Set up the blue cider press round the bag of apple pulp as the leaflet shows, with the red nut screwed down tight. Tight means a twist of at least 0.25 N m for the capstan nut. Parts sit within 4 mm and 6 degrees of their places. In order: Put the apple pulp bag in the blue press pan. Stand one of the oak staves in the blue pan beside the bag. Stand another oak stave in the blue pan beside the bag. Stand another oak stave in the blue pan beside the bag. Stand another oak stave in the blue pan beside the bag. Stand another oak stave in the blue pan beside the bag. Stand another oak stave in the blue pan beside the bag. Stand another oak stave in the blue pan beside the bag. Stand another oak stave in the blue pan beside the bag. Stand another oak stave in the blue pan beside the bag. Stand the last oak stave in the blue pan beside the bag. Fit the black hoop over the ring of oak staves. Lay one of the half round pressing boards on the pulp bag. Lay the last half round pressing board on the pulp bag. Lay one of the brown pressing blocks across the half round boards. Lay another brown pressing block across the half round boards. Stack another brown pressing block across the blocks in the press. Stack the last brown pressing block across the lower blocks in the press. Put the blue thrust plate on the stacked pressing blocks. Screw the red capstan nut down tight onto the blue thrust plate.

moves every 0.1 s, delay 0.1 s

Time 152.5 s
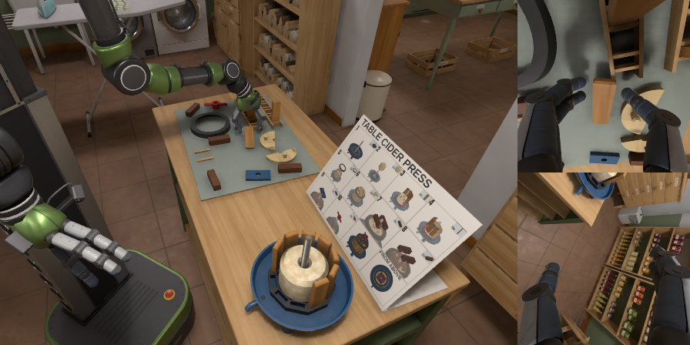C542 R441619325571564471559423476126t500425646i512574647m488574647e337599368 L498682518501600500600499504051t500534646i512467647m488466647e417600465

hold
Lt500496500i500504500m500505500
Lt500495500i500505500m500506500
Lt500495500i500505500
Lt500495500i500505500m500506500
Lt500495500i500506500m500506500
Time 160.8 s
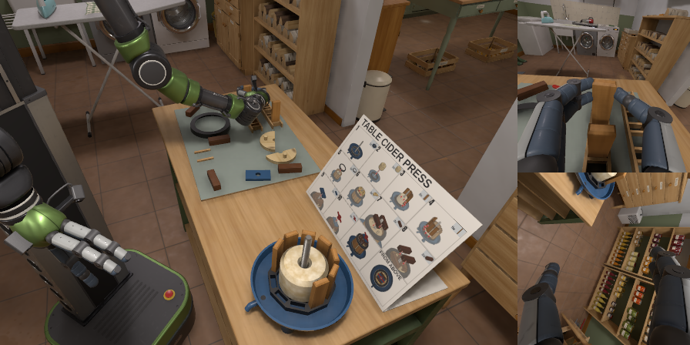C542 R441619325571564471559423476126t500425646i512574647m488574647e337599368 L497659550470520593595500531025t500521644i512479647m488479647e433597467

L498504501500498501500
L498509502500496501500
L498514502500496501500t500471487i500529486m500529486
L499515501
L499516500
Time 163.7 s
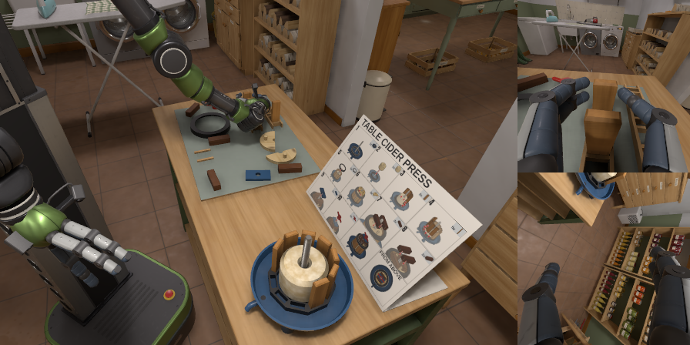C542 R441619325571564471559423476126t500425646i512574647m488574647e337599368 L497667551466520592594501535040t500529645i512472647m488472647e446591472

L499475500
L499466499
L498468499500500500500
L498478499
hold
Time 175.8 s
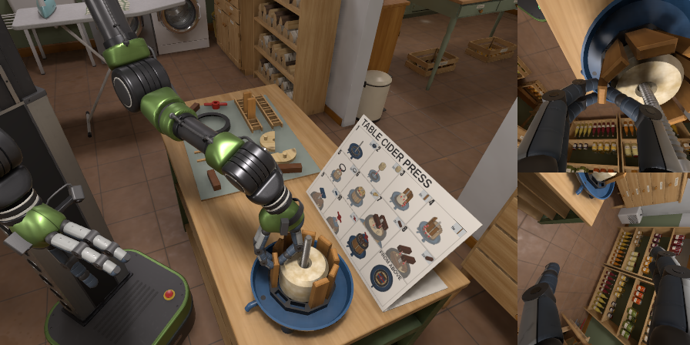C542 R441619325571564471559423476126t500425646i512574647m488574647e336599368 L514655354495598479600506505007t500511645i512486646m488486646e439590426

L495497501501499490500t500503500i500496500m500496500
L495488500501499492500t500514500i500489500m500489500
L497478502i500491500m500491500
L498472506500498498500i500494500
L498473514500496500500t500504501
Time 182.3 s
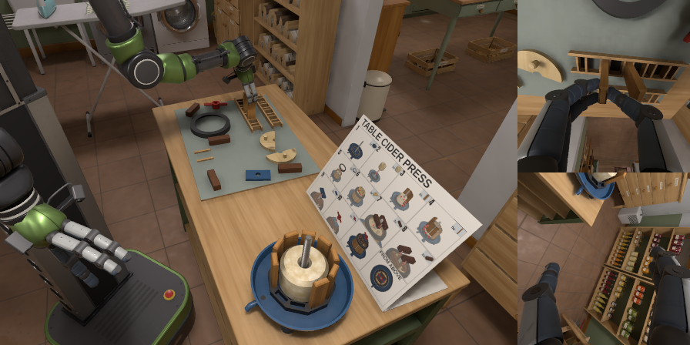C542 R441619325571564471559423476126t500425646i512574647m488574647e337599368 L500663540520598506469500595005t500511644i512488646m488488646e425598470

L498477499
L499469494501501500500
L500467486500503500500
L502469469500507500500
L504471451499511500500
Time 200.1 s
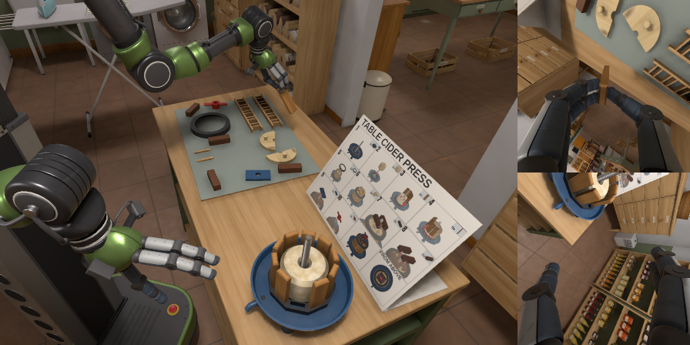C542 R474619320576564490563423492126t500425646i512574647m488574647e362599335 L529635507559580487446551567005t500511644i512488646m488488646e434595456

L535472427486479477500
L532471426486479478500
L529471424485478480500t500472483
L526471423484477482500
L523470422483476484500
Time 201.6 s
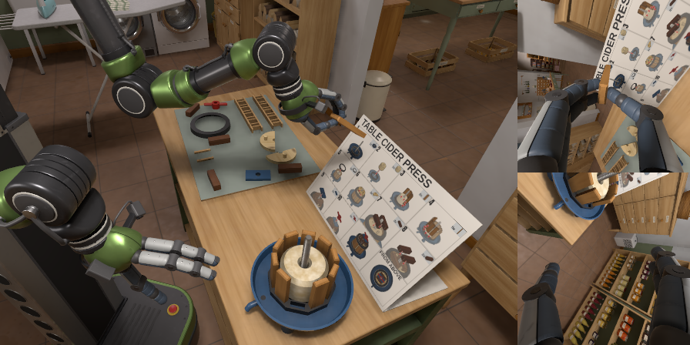C542 R474619320576564490563423492126t500425646i512574647m488574647e361599335 L549605410576558528459577452005t500511644i512488646m488488646e439594428

L487489416477477516500
L483490417478478518500
L480489419479480521500t500473484i500526486m500526486
L478489420480481522500
L476492421481482523500
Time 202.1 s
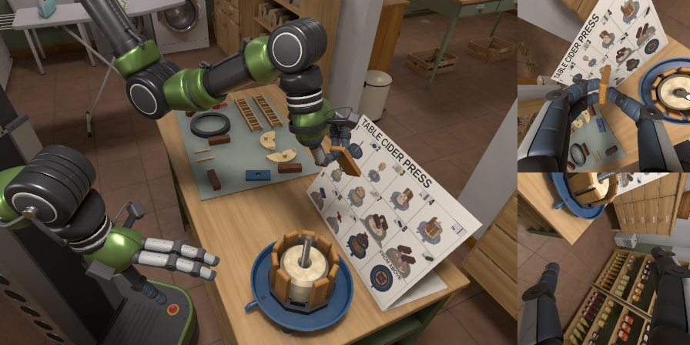C542 R474619320576564490563423492126t500425646i512574647m488574647e361599335 L542602376549583527463548420005t500511644i512489646m488488646e453585413

L474498422482482524500
L474508427484484524500
L475520435485486522500
L478537446487489519500
L482554456489491516500
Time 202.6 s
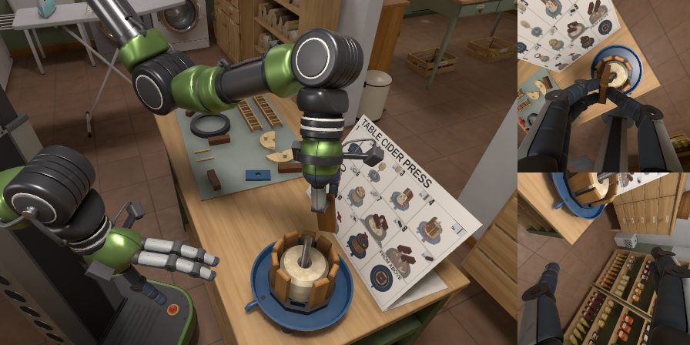C542 R473619320576564490563423492126t500425646i512574647m488574647e361599335 L531606346515598515472519406005t500511644i512489646m488488646e460576402

L486567468492493512500
L490576479494495508500
L494575488496497504500
L496569496
L499556500498499500500
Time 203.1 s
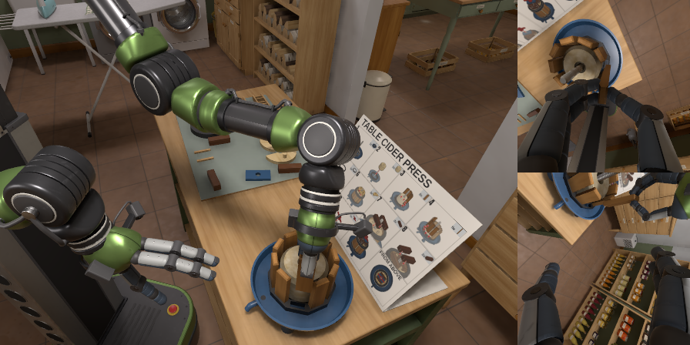C542 R473619320576564490563423492126t500425646i512574647m488574647e361599335 L526634336501600509477509403005t500511644i512489646m488488646e460574400

L499545502
L500530503
L499517503
hold
L499501501
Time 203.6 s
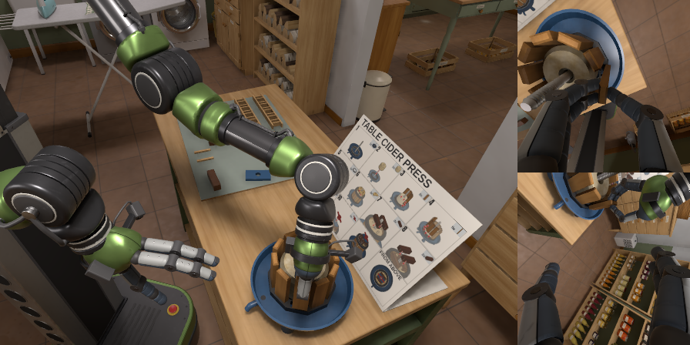C542 R473619320576564490563423492126t500425646i512574647m488574647e361599335 L526647336502600508477508403005t500511644i512489646m488488646e461574400

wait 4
Lt500473485m500527485
hold
L499499502
hold
hold
hold
L499502506501500501500
L498505509502500501500
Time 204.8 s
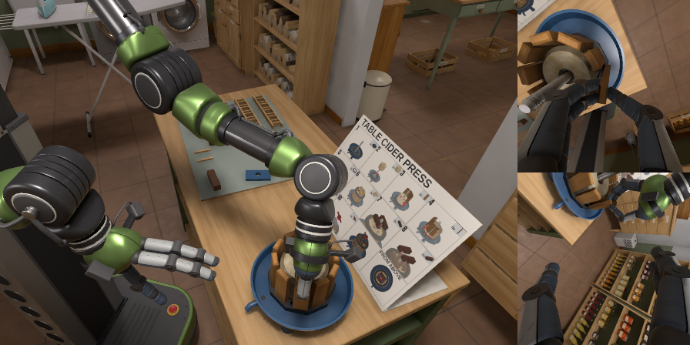C542 R473619320576564490563423492126t500425646i512574647m488574647e361599335 L526647336502600507477508403005t500511644i512489646m488488646e461574400

L498511510503500501500
L498516507
L499518504
L500516501
L500511501
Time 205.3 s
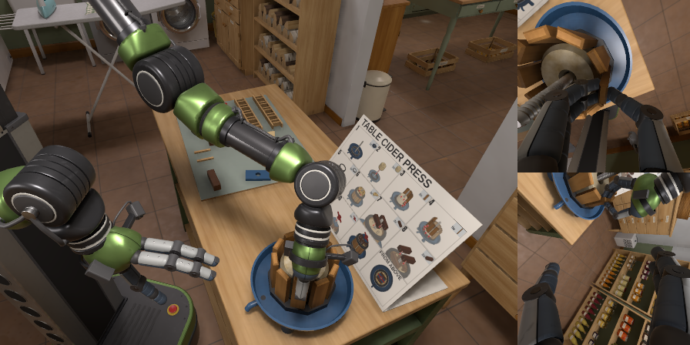C542 R473619320576564490563423492126t500425646i512574647m488574647e361599335 L526653339501599510477510403005t500511644i512489646m488488646e462572399

L499506501
hold
hold
hold
Lt500474486i500527485
hold
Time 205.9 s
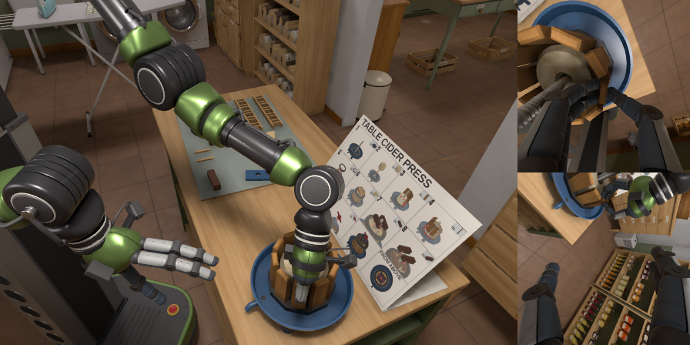C542 R473619320576564490563423492126t500425646i512574647m488574647e361599335 L526655339501599510477510403005t500511644i512489646m488488646e463571399

hold
Lt500486494i500514494m500515494
L498500501501500500500t500499500i500501500m500501500
L498500501502500500500t500501500i500499500m500499500
L498500500t500502500i500497500m500497500
L498500499503500499500t500503499i500497499m500497499
L498497498t500509500i500492500m500492500
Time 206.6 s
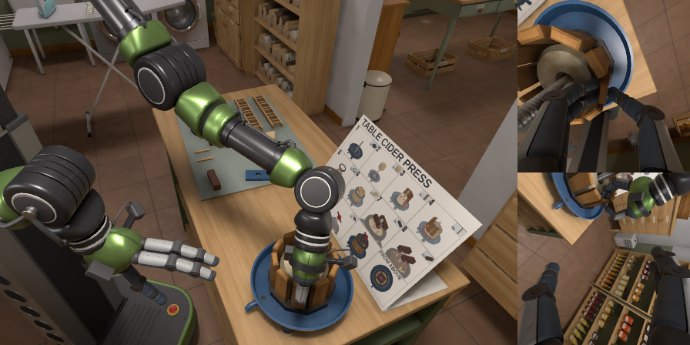C542 R474619320576564490563423492126t500425646i512574647m488574647e361599335 L526655339501599512477512403011t500514644i512485646m488485646e463571398

L498487498502500499500t500518501i500485500m500485500
L498474500t500514501
L498459503500499500500t500509501
L497447508500498500500
L493445517500495501500
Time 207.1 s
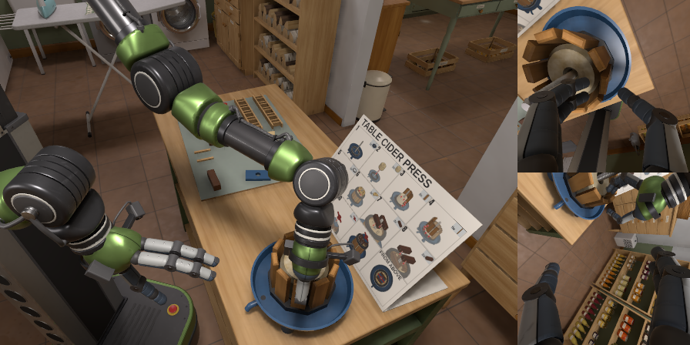C542 R473619320576564490563423492126t500425646i512574647m488574647e361599335 L526644339502599514478514403042t500530645i512471646m488471646e460574400

L489449527499492501500
L483460541498487502500
L478472554497482503500
L473486567497478503500
L470498575496476503500
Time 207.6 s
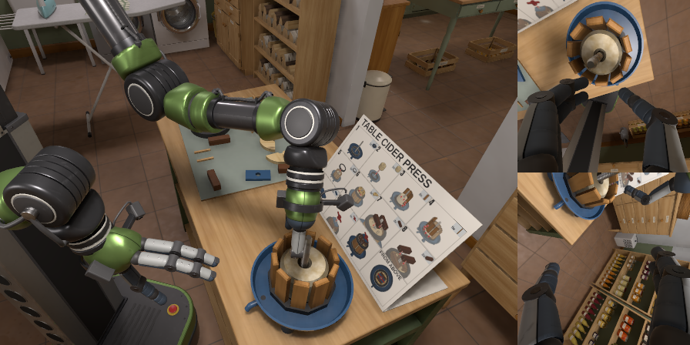C542 R473619320576564490563423492126t500425646i512574647m488574647e361599335 L520629355497599510496510401042t500530645i512471646m488470646e450586412

L468508579496475503500
L467513580496474503500
L467516579496474503500
L467518579496475502500
L467518578495475502500
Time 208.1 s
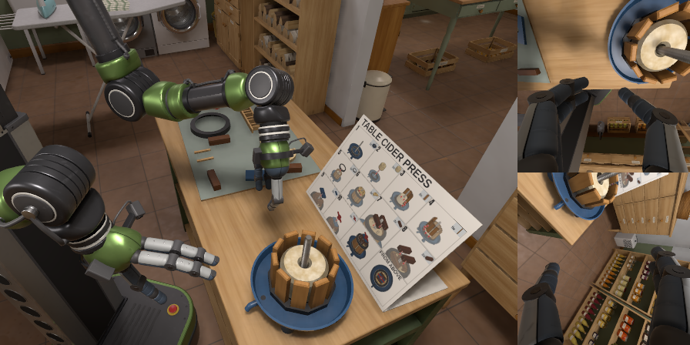C542 R473619320576564490563423492126t500425646i512574647m488574647e361599335 L507633387492600501531504405042t500530645i512471646m488470646e428598431

L467518578495476501500
L467518578496476501500
L467518578496476500500
L467518578496475499500
L467518578496475499500
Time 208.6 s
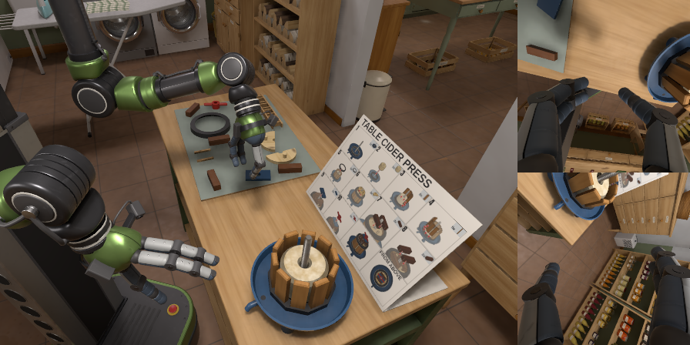C542 R473619320576564490563423492126t500425646i512574647m488574647e362599335 L495641418492599491561497421042t500530645i512471646m488470646e404600439

L467519577497475498500
L466519577497475498500
L465519577497475497500
L465519577498474497500
L464520576499473496500
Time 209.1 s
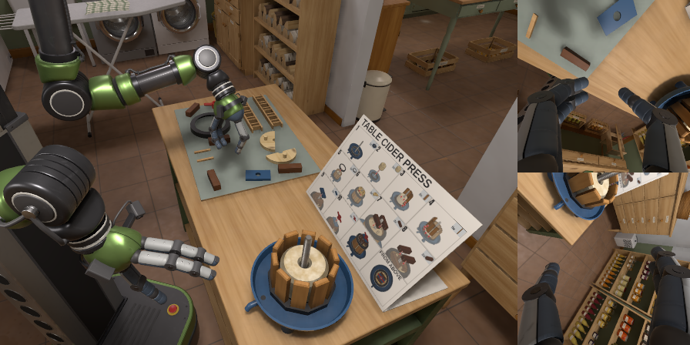C542 R473619320576564490563423492126t500425646i512574647m488574647e362599335 L482648450500598483585491448042t500530645i512471646m488470646e390598430

L464521576500472496500
L462521575501471495500
L461521575502470494500
L460521574503469494500
L459521573504468494500
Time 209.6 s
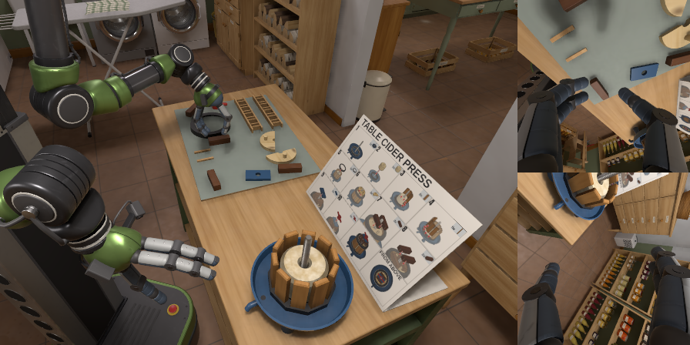C542 R473619320576564490563423492126t500425646i512574647m488574647e362599335 L468656480515598485598483486042t500530645i512471646m488470646e395598420

L458522572506466494500
L457522571507465495500
L457524570508464495500
L458525568509465496500
L463528559509469497500
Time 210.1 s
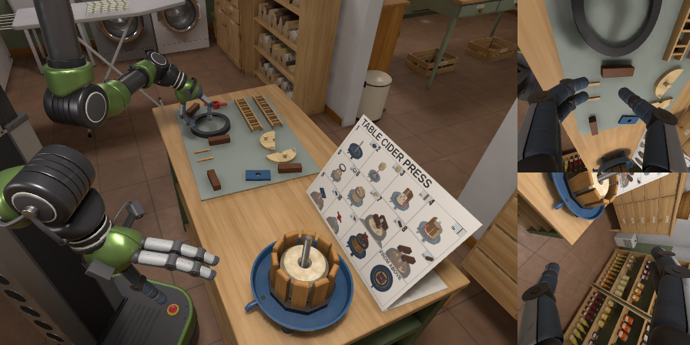C542 R473619320576564490563423492126t500425646i512574647m488574647e362599335 L453665509527596502591474531042t500530645i512471646m488470646e404599420

L470529548508475499500
L480529532506483500500
L488526518
L495519508
L498510503501498501500
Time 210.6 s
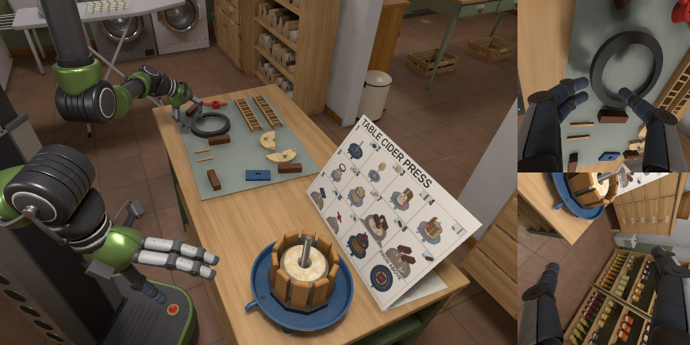C542 R473619320576564490563423492126t500425646i512574647m488574647e362599335 L445676523526595515581470550042t500530645i512471646m488470646e406599425

hold
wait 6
L499500499
hold
hold
L500508499500500499500t500495500i500505500m500505500
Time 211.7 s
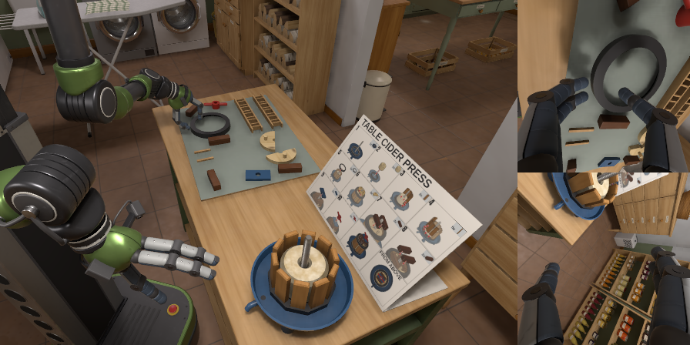C542 R473619320576564490563423492126t500425646i512574647m488574647e362599335 L444677523525595516581470550042t500530645i512471646m488470646e406599425

L500516500
L500523500500501499500t500495500
L499523500t500495500i500505500m500505500
L499518500t500495500i500504500m500504500
L499511500t500495500i500504500m500504500
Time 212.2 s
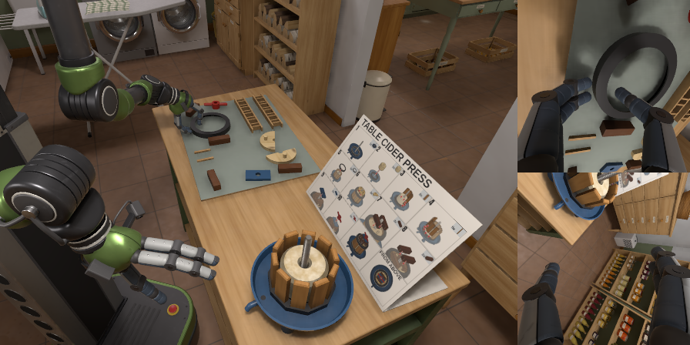C542 R473619320576564490563423492126t500425646i512574647m488574647e362599335 L445684523526595516581469549030t500524645i512476646m488476646e407600428

L499506500t500495500i500504500m500504500
Lt500495500i500503501m500503501
Lt500495500i500503501m500503501
Lt500499500i500502501m500502501
L501503500t500501500i500503501m500503501
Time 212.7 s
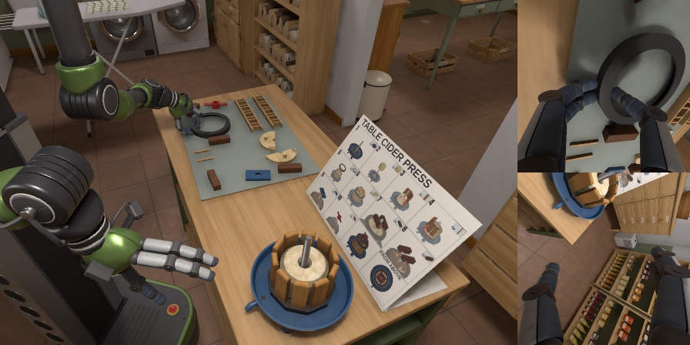C542 R473619320576564490563423492126t500425646i512574647m488574647e362599335 L444686523526595516581469550017t500518646i512484646m488483646e407600429

Lt500494498i500502500m500501500
Lt500480491i500511496m500510496
Lt500469483i500519491m500519491
Lt500467480i500522489m500522489
Lt500468481
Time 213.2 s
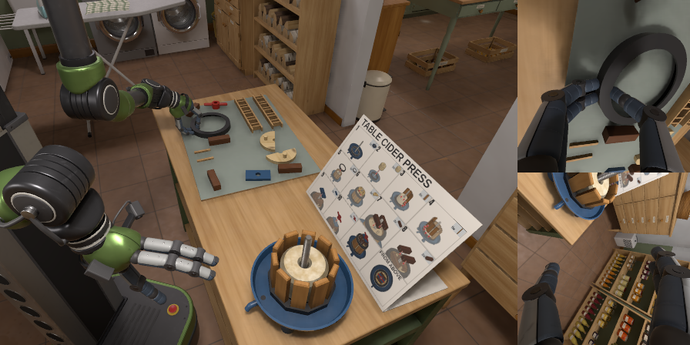C542 R473619320576564490563423492126t500425646i512574647m488574647e362599335 L444686523526595516581470550012t500515644i512486645m488486645e407600429

Li500522490
Lt500470483m500523490
hold
hold
L501488500
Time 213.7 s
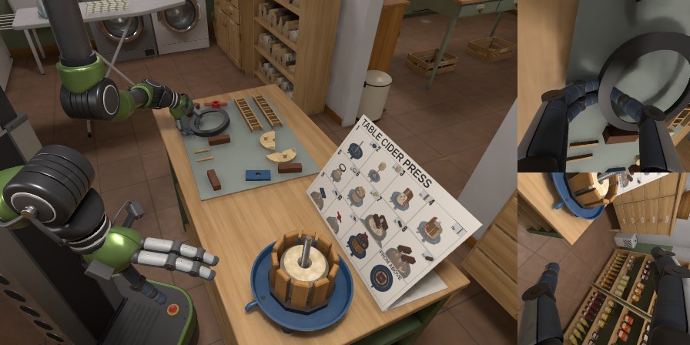C542 R473619320576564490563423492126t500425646i512574647m488574647e362599335 L444686523526595515582470550007t500512644i512488644m488488644e407600429

L501473500t500475485m500518492
L505458494500503499500t500481489i500520490m500519491
L512451487499508501500
L526450474498516502500
L538452461496523504500
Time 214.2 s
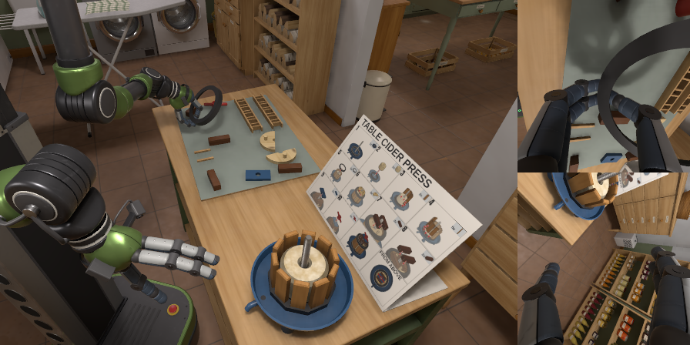C542 R473619320576564490563423492126t500425646i512574647m488574647e362599335 L448672519526596513585471544000t500505640i512491644m488492644e405599423

L548459450496529504500
L553464443496531505500
L553469438496531504500t500482490i500521489m500519490
L552471434497530504500
L548473430497528502500
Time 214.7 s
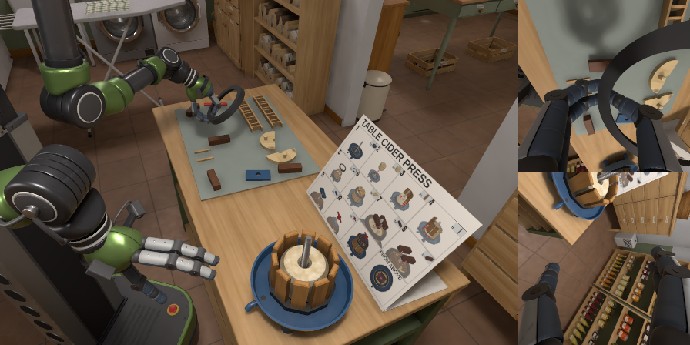C542 R474619320576564490563423492126t500425646i512574647m488574647e362599335 L468658497520598498598480507000t500505641i512491643m488492644e398598421

L545473428498525501500
L541474425498522500500
L539474424499520499500
L536475422498519498500
L534475421498518497500
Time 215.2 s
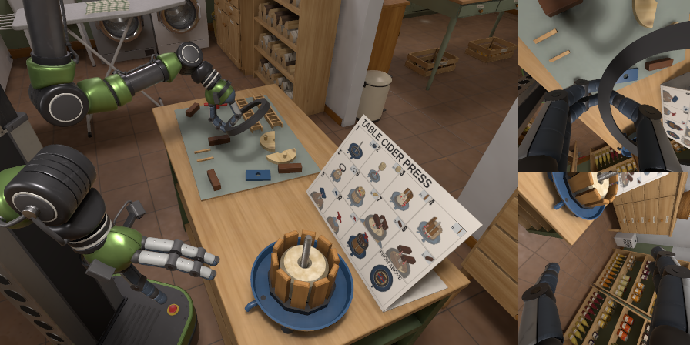C542 R474619320576564490563423492126t500425646i512574647m488574647e362599334 L485648466516598492596483477000t500505641i512491643m488492644e389598425

L532476420498516497500
L531476419499515496500
L530476419499515496500t500482491i500521489m500520489
L529476418499515496500
L529477418498514496500
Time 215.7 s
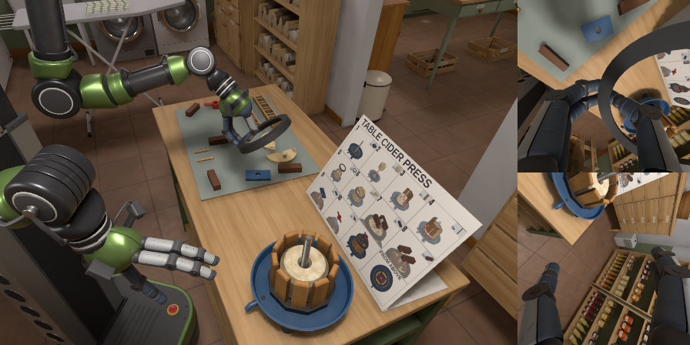C542 R473619320576564490563423492126t500425646i512574647m488574647e362599335 L497639434516598488588480457000t500506641i512491644m488492644e388598436

L528477417498514496500
L528478417499514497500
L528478417499515497500
L528479417499515497500
L528480417499515496500
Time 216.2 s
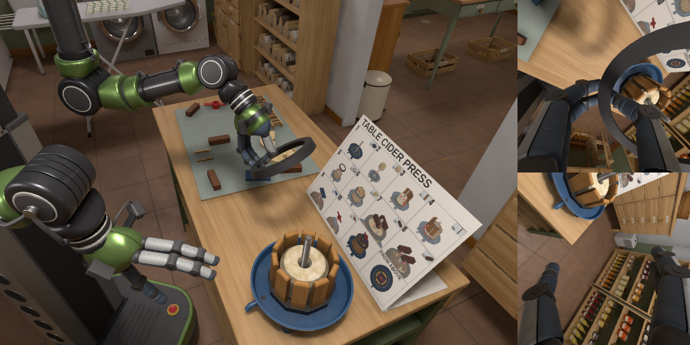C542 R474619320576564490563423492126t500425646i512574647m488574647e362599335 L508631400516597485577478440000t500505642i512491644m488492644e404600440

L526484420499515496500
L524488425499514497500
L520496439499511498500t500483491i500522488
L515504454499508498500
L509516473499505498500
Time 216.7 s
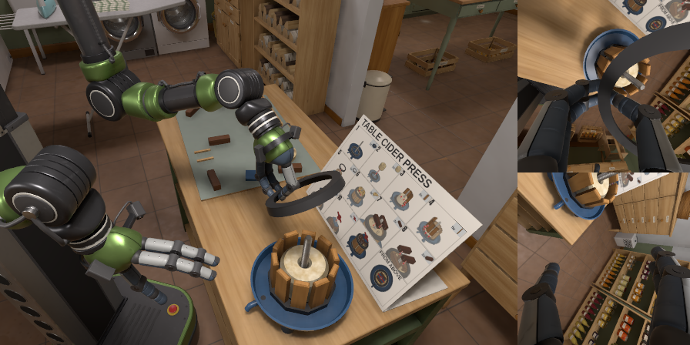C542 R474619320576564490563423492126t500425646i512574647m488574647e361599335 L517628372516597482565476428000t500506642i512492644m488492644e422599432

L504525487
L501533496
L499535500
L499533501
L499528501i500522487m500521488
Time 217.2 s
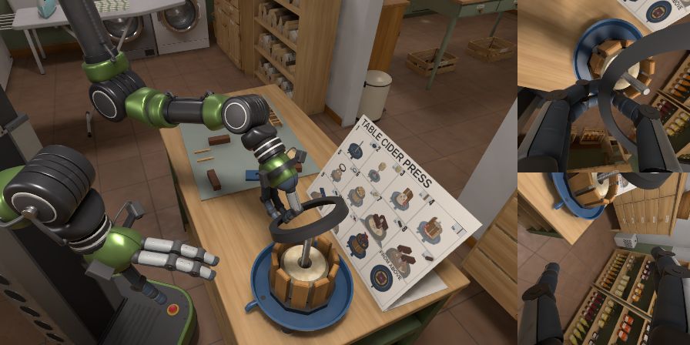C542 R473619320576564490563423492126t500425646i512574647m488574647e361599335 L518640368516597481563475426000t500506642i512492644m488492644e422599431

L499518501
L499509500
hold
hold
hold
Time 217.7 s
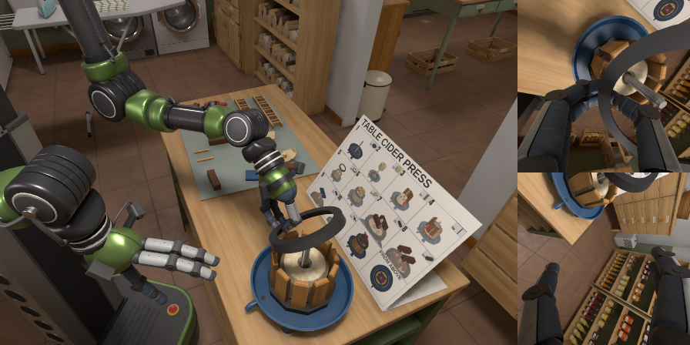C542 R474619320576564490563423492126t500425646i512574647m488574647e361599335 L519645368516597481563475426000t500506642i512492644m488492644e422599432

L499498501499500499500
Lt500484492
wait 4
L498498500
hold
hold
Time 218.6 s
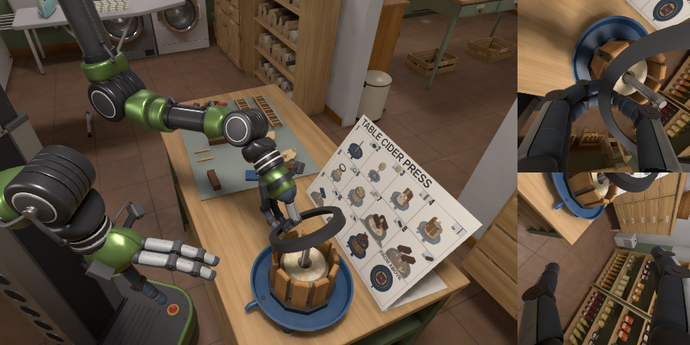C542 R474619320576564490563423492126t500425646i512574647m488574647e361599335 L519645369517597481563475426000t500506642i512492644m488492644e421599432

L496491506500499500500
L492486514501497501500
L484486530502493503500
L477492545504489504500
L469500560506486506500
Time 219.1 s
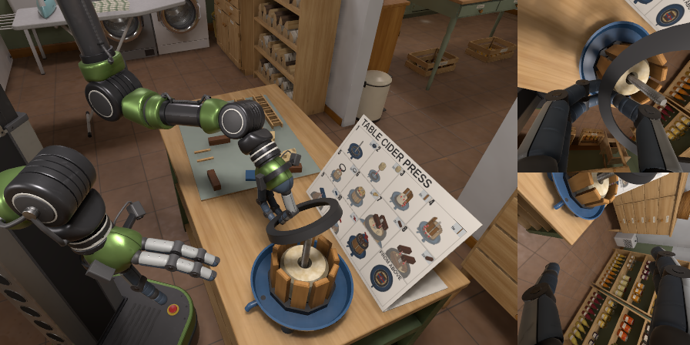C542 R474619320576564490563423492126t500425646i512574647m488574647e361599335 L515642376515598484568478430000t500506642i512492644m488492644e417600435

L465505568507484507500
L463510573507482508500t500484493i500523486m500521487
L463513574507481509500
L463514574506480510500
L463514574506480510500t500482491i500521487m500520488
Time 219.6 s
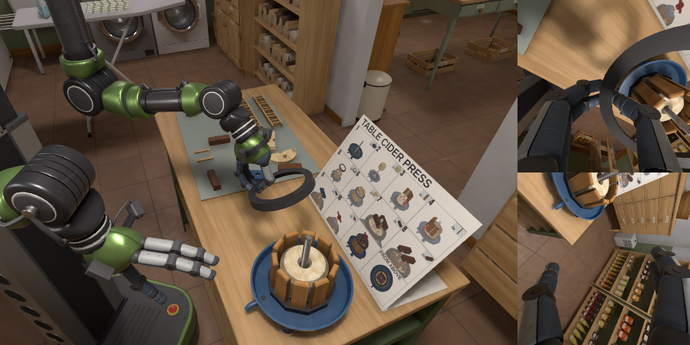C542 R473619320576564490563423492126t500425646i512574647m488574647e362599335 L501646405506600496584493447000t500508644i512493643m488494642e400600441

L462514575506480510500t500480489i500520488m500519489
L462514575506480510500
L462514575505480510500
L463514575504479510500
L462515576504479510500
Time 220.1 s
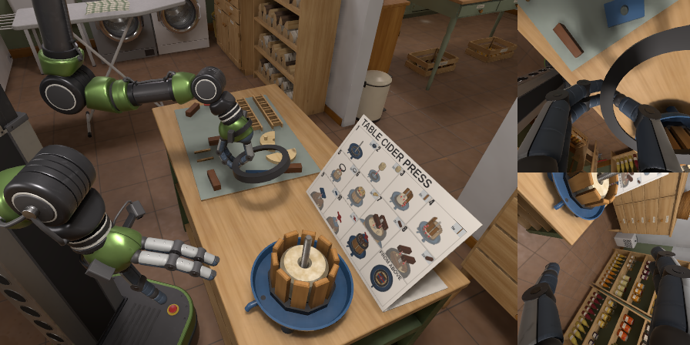C542 R473619320576564490563423492126t500425646i512574647m488574647e362599335 L488652433493600502595508470000t500508644i512493643m488494642e390599440

L462515576503479510500
L462515576503479510500
L462514575502479510500
L462514575502479509500
L462514576501479509500
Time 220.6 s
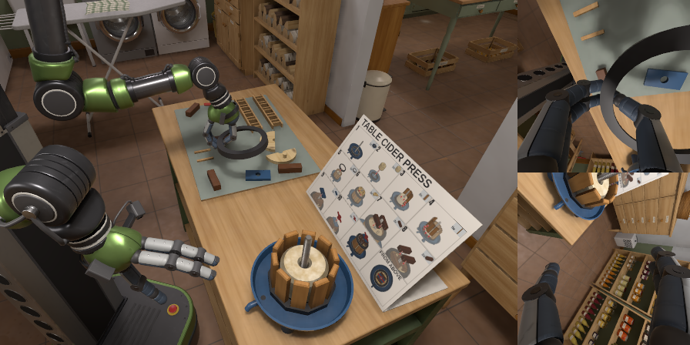C542 R474619320576564490563423492126t500425646i512574647m488574647e362599335 L472659466476597500597524502000t500508644i512493643m488494642e389598430

L462514576501479509500
L462514577501479508500
L461515576500480508500
L461515577500480507500
L461517575499481507500
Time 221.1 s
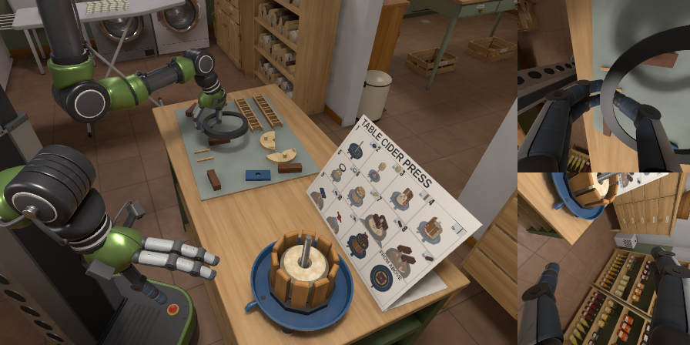C542 R474619320576564490563423492126t500425646i512574647m488574647e362599335 L457665497466594491589535529000t500508644i512494642m488494642e403600433

L463518572499481507500
L468521562499484506500
L475523549500488504500m500518490
L483524531500493502500
L490523516501496501500
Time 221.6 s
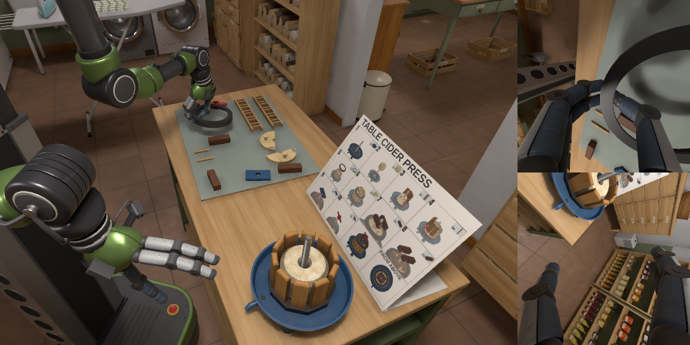C542 R474619320576564490563423492126t500425646i512574647m488574647e362599335 L446673520462590481578543546000t500508644i512494642m488494642e412600446

L495516506
hold
hold
hold
hold
hold
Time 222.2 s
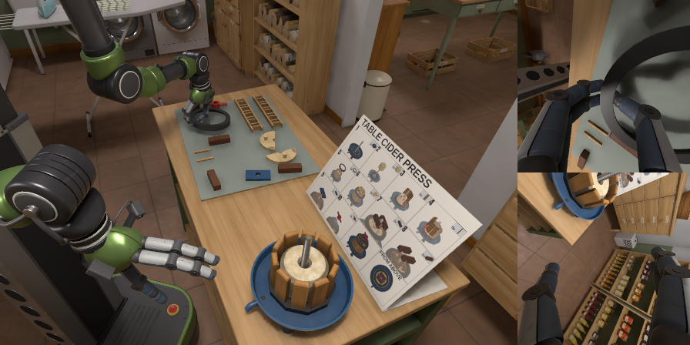C542 R474619320576564490563423492126t500425646i512574647m488574647e362599335 L444678522461590480576544548000t500508644i512494642m488494642e414600451

hold
L500499499501500499500
L499499499502500498500
L499500498504500495500
L497501498506501493500
L497505497508501491500
L497508498508501492500t500479488i500519489m500517491
